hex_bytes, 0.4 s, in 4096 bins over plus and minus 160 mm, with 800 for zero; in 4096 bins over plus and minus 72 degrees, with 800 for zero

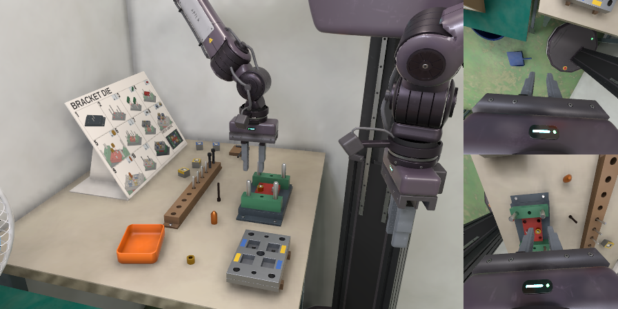R 50 411 881, 1 100 0, -96 1 27, 28. L 247 345 497, -1 100 0, 14 0 99, 24. Camera 531, 0 39 92, 100 1 0

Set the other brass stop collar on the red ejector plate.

C179538D6800800800A8F8027FA802800800800C7F
